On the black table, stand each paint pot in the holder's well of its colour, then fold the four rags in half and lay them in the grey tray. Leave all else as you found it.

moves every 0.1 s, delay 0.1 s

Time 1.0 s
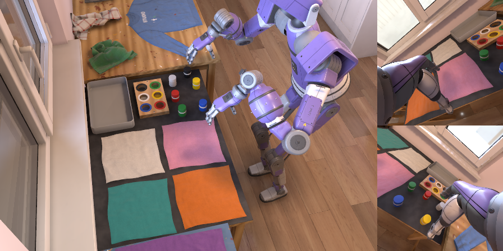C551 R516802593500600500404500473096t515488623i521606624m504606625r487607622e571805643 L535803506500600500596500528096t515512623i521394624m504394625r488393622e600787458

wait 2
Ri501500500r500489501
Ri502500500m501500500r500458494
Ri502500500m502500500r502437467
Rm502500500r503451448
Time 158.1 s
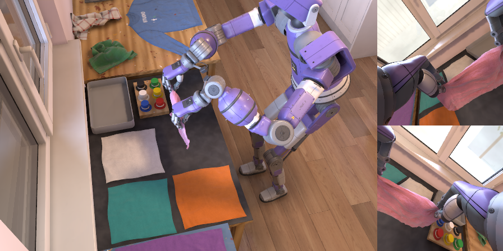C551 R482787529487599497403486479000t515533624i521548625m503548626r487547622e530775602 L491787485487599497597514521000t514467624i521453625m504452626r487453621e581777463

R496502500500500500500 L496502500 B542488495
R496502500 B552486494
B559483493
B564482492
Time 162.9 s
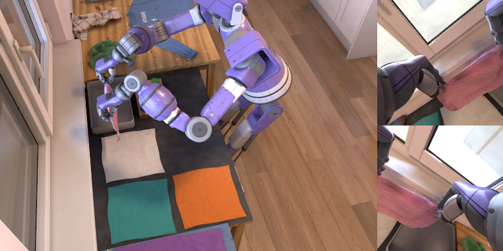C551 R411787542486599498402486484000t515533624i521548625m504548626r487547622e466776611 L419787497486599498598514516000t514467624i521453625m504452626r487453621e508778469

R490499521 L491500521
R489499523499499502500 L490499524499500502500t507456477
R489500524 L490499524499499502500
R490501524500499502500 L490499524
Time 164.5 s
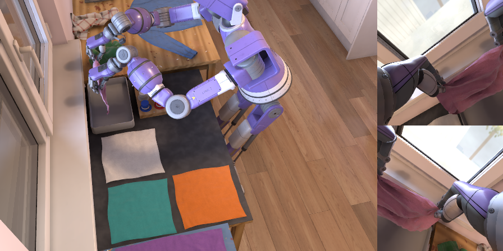C551 R393788579477597495405476479000t515533624i521548625m503548626r487547622e472777641 L403788535476597494595524520000t514467624i521453625m504451626r487453621e490776496

R490520507 L491520507500500503500
R492524502500500502500 L493524502
R494526499500500502500 L495526500500500502500
R497526499 L496526499
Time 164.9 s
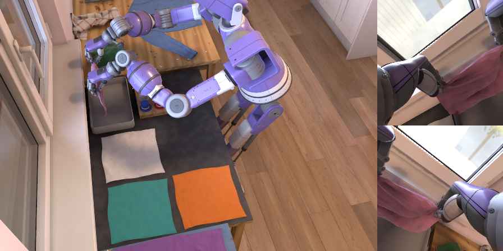C551 R390796581474596494406473480000t515533624i522548625m503548626r487547622e474779642 L400796537474596494594527521000t514467624i521453625m504451626r487453621e491779499

R499526499 L498526499
R500526500e506507502 L500526499
R502525500 L503525501
R508524502500500499500 L508523502500500499500
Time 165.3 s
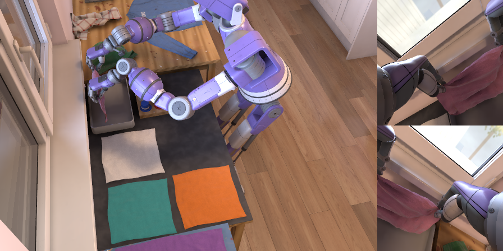C551 R390808581473596494406473480000t515533624i522548625m503548626r487547622e477784642 L399808537473596494594527521000t514467624i521453625m504451626r487453621e494785499

R513521503500500498500 L513522503500500498500
R516518504501500497500 L516518503501500497500e508509495
R518517504501500497500 L518517504501500497500e508508494
R520517504501500496500 L519516504501500496500
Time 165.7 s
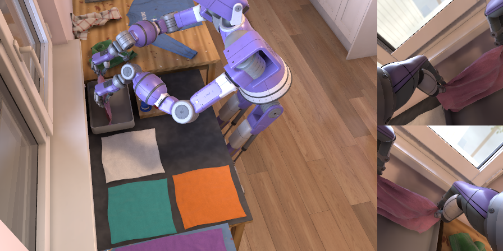C551 R395815582476597495405476480000t515533624i522548625m503548626r487547622e480787644 L404815538476597495595524521000t514467624i521453625m504451626r487453621e497788499

R520517505500500496500 L520517505501500496500
R519516505500500496500 L519516504501500496500
R519516504501500496500 L519517504500500496500
R519516504501500496500 L519516504500500497500
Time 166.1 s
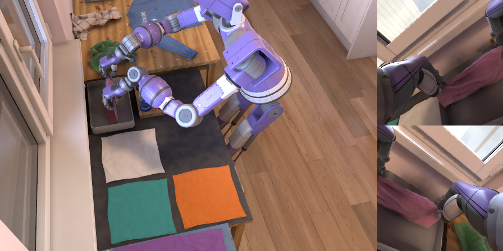C551 R403822584481598495404481479000t515533624i521548625m503548626r487547622e485789648 L413822540481598496596519521000t514467624i521453625m504451626r487453621e501792497

R517515504501500497500 L518515504501500497500
R515513504501500498500 L516514504501500497500
R513511503501500498500 L512511503500500497500
R509507502500500498500 L508507502500500498500
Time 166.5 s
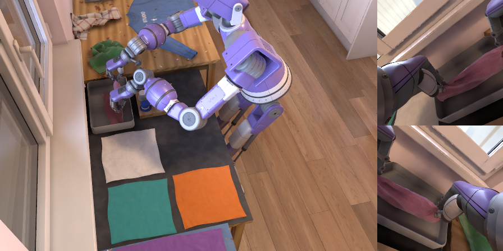C551 R411828586485599497403485479000t515533624i521548625m503548626r487547622e489791651 L420828542486599497597515521000t514467624i521453625m504451626r487453621e506797496

R505505501 L505504501
L503502500
hold
R500500500
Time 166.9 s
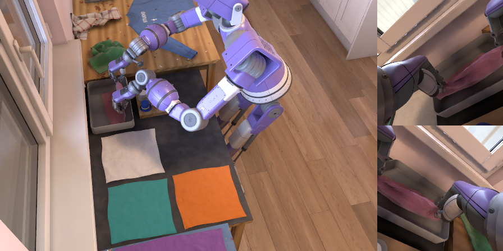C551 R412830586486599497403486479000t515533624i521548625m504548626r487547622e490791651 L422829542486599497597514521000t514467624i521453625m504451626r487453621e506797496

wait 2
R501500500 L501501500
R503500501 L502501501
R505501501500500499500 L505501501500500499500
R507502502 L507501502
R509502502501500498500 L509502502501500498500
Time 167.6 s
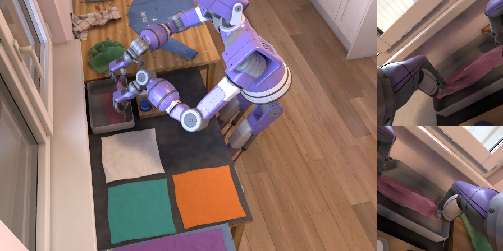C551 R413830586487599497403486479000t515533624i521548625m504548626r487547622e491791652 L423830542487599497597514521000t514467624i521453625m504451626r487453621e507798496

R511502503501500498500 L511502502501500498500
R512502502501500498500 L512502502500500498500
R513503503500500498500 L513503503500500498500
R513503503500500497500 L513503504501500498500e503501497
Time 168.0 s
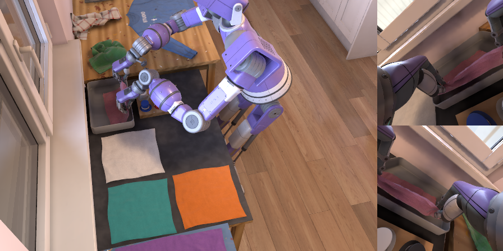C551 R417831587489599498403489479000t515533624i521548625m504548626r487547622e492792654 L427831543489599498597511521000t514467624i521453625m504451626r487453621e509799496

R512503503 L512502503501500498500
R510502502501500498500 L510502502500500498500
R509502502e501497505 L508503502500500498500
R506501501 L505501501
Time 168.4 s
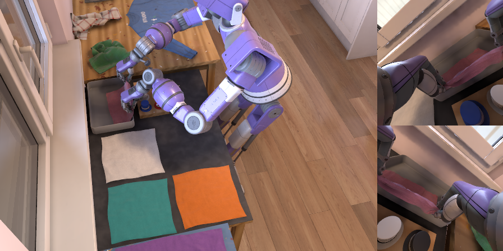C551 R422832588492600498403492479000t515533624i521548625m504548626r487547622e494791656 L432832544492600498597508521000t514467624i521453625m504451626r487453621e510800494

R503501501500500499500 L504500501
L502500500
hold
hold
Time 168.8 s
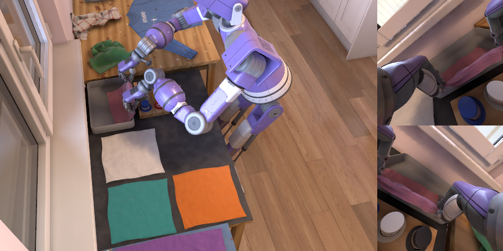C551 R424832589493600499402493479000t515533624i521548625m504548626r487547622e494791657 L434832544493600498597507522000t514467624i521453625m504451626r487453621e511801494

hold
Rt505540480i497478488m502489493r500502500 Lt506459479i497521488m502512492r500498500
Rt502522491i499495496m501502497r500509501 Lt503478491i499501498m500498497r500491501
Rt500499499i500516502m500517501r500521502 Lt502501499i500484501m501483501r499481501
Rt500489501i500520501m501516500r499523501 Lt501511501i500479502m501484500r499479501
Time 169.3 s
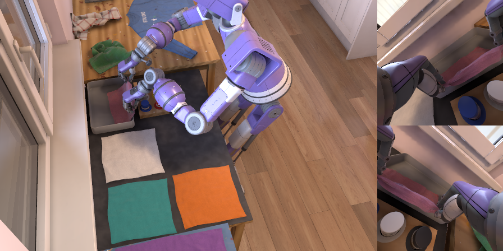C551 R424832589493600499402493479003t515537623i521553625m503555625r487557623e494791657 L434832544493600498597507522002t514463623i521447625m503445626r487444622e511801494

Rt500484501i499520499m501517499r500514499 Lt501516502i500479500m502483499r501487499
Rt500489501i500510499m501510499 Lt500511501i500489499m501491499r501493499
Rt500497500m500505500 Li500497499
Ri500499500 Li500501500
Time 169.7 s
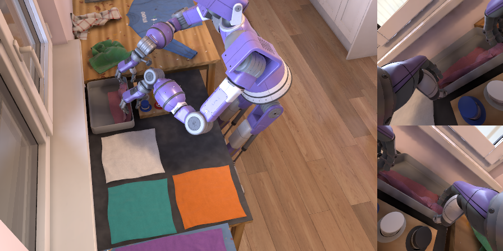C551 R424832589493600499402493479034t515522624i521571625m504571625r487571622e494791657 L434832544493600498597507522034t515477624i521428625m504429625r488429621e511801494

Ri500499500
hold
Lt500499500m500501500
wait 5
R501499500 L500499500
R501497500 L500498500
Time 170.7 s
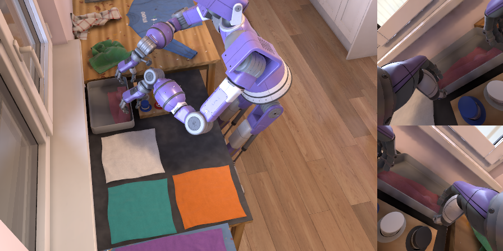C551 R424832589493600499402493479033t515523624i521571625m504571625r487571622e494791657 L434832544493600498597507522032t515477624i521429625m504430625r487429622e511801494

R500494499 L500494501
R500490499 L500490501
R499486498 L499486501
R497483498 L496483501
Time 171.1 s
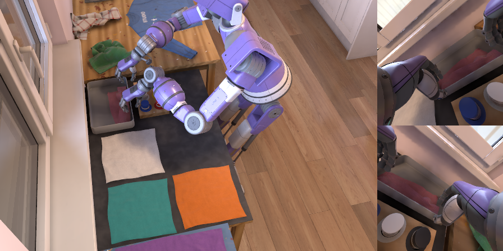C551 R424828588493600499402493479033t515523624i521571625m504571625r487571622e493790657 L434828545493600498597507522032t515477624i521429625m504430625r487429622e510800495

R492484497 L492483500500500499500
R487489496 L486488498
R481493495500500499500 L481493497
R480498495 L479498496
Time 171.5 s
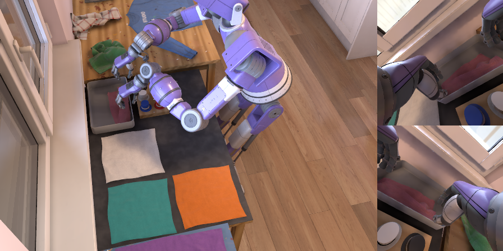C551 R419823587494600499402494479033t515523624i521571625m504571625r487571622e489789654 L429823544494600498597506521032t515477624i521429625m504430625r487429622e505797496

R479500495 L479500495501500499500
R479501495 L479501495
R478501495500499499500 L478501495
R479501496 L478501495500500500500e489489504
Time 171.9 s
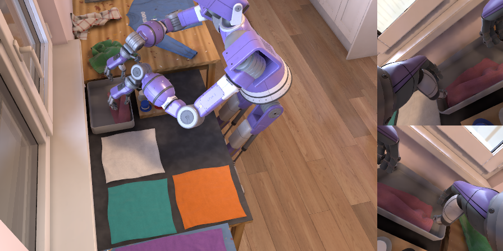C551 R412823585495600499402494479033t515523624i521571625m504571625r487571622e486789650 L421823543495600499598505521032t515477624i521429625m504430625r487429622e503794498

R479500495 L479501495
R479501495500501500500 L480501495500500499500
R481501496 L482501496
R485500496500500500500 L484500497
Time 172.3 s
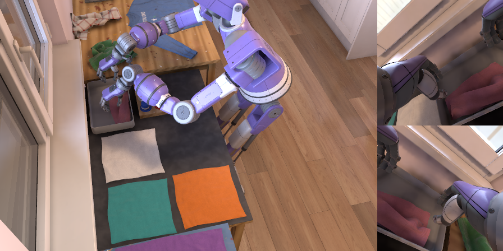C551 R403824583496600499402496479033t515523624i521571625m504571625r487571622e481788644 L413824541497600499598504522032t515477624i521429625m504430625r487429622e498790500

R489500498 L489500497
R492500498 L493500498
L496501499
hold
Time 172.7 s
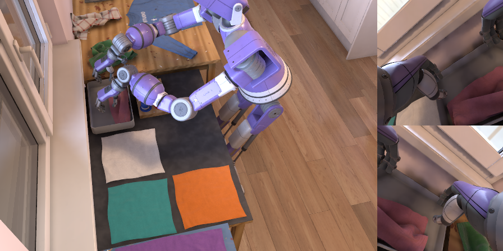C551 R399824582496600499402496479033t515523624i521571625m504571625r487571622e479787640 L408824540497600499598504521032t515477624i521429625m504430625r487429622e496788502

R500500500
hold
R500500500501500499500
L500500500
R500500500500500500500
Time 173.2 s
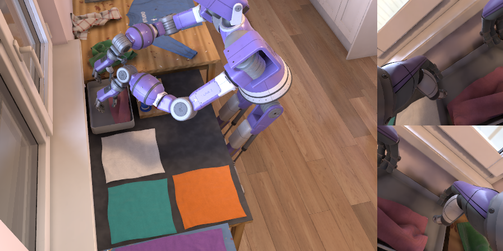C551 R399824582497600500402497479033t515523624i521571625m504571625r487571622e478787640 L408824540496600499598504521032t515477624i521429625m504430625r487429622e496788502

R500501500
R500502500 L500502500
R500504499 L500504499500500499500
R500508498500499499500 L500508498
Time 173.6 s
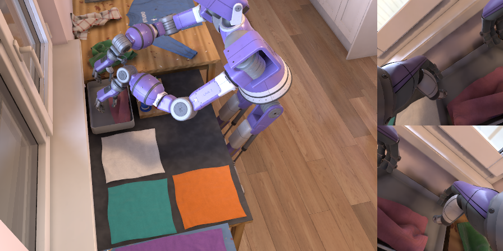C551 R399825582496600499402496479033t515523624i521571625m504571625r487571622e479787640 L408825539497600499598503521032t515477624i521429625m504430625r487429622e496788503

R499511497 L500511498500499499500
R499514497500499499500 L501514497500499499500
R500515496501499499500 L501515497501499499500
R500516497501499498500 L501516496501499499500
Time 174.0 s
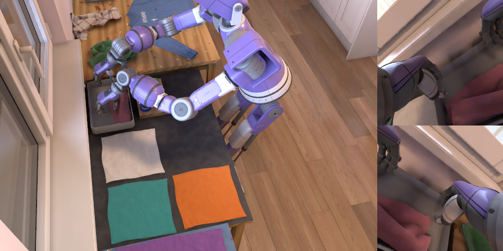C551 R399830581498600500403498477033t515523624i521571625m504571625r487571622e479788638 L408830538498600500597502523032t515477624i521429625m504430625r487429622e497789503

R500516496500498498500 L501516496500498498500
R500517496e499501496 L500517497
R500517497500499499500 L500517498500499499500
R499516498 L501517498501499499500
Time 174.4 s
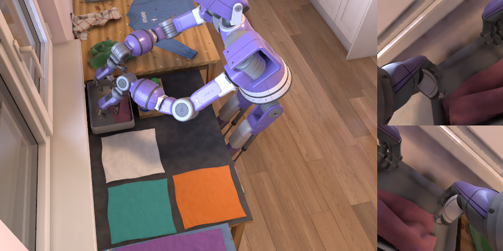C551 R399836579500600500403500475033t515523624i521571625m504571625r487571622e479789636 L408836537500600500597500524032t515477624i521429625m504430625r487429622e497790504

R500517498500499499500 L501517498
R500517498 L500517498
R501516499 L501516500
R504515501 L504514502
